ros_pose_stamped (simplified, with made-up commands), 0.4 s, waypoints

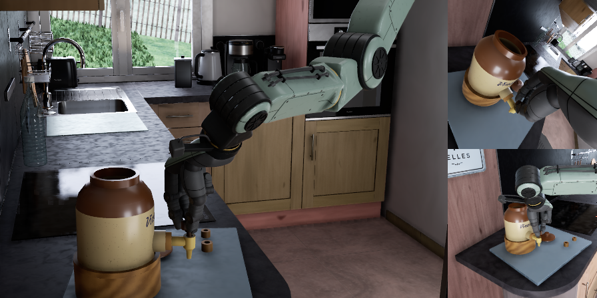R 546 405 135, 1 -5 -100, 56 -83 5, 3, tips 19 45 148, 31 66 149, 7 67 149, -13 52 68. Camera 440 1354 514, 5 -97 -26, -100 -5 0
pose: {position: {x: 0.5464, y: 0.4052, z: 0.1349}, orientation: {x: 0.956, y: 0.293, z: -0.001, w: 0.026}}
gripper: {position: 0.0027}
thumb: {thumb_x: 0.0187, thumb_y: 0.0448, thumb_z: 0.1477}
index: {index_x: 0.0310, index_y: 0.0659, index_z: 0.1490}
middle: {middle_x: 0.0067, middle_y: 0.0673, middle_z: 0.1492}
ring: {ring_x: -0.0134, ring_y: 0.0519, ring_z: 0.0676}

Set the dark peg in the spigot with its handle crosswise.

pose: {position: {x: 0.5454, y: 0.4049, z: 0.1259}, orientation: {x: 0.977, y: 0.209, z: -0.005, w: 0.028}}
gripper: {position: 0.0000}
thumb: {thumb_x: 0.0250, thumb_y: 0.0742, thumb_z: 0.1351}
index: {index_x: 0.0276, index_y: 0.0514, index_z: 0.1425}
middle: {middle_x: 0.0072, middle_y: 0.0519, middle_z: 0.1419}
ring: {ring_x: -0.0134, ring_y: 0.0520, ring_z: 0.0676}
